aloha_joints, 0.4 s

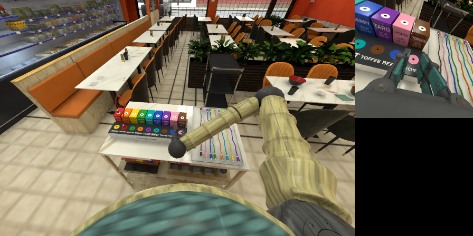R joints 86 38 60 135 16 102 124, 616 -131 1030, 80 -24 -55, -29 -96 0, 27. Torso joints 839. Base. Head -11 46. Camera 130 -16 1689, 68 -14 -72, -19 -98 0
[1.502, 0.660, 1.040, 2.356, 0.273, 1.773, 2.164, 0.24, 0.839, 0.000, 0.000, 0.000, -0.196, 0.801]

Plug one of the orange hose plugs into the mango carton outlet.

[1.584, 0.959, 1.026, 2.404, 0.529, 1.436, 1.981, 0.24, 0.839, 0.000, 0.000, 0.000, -0.195, 0.801]
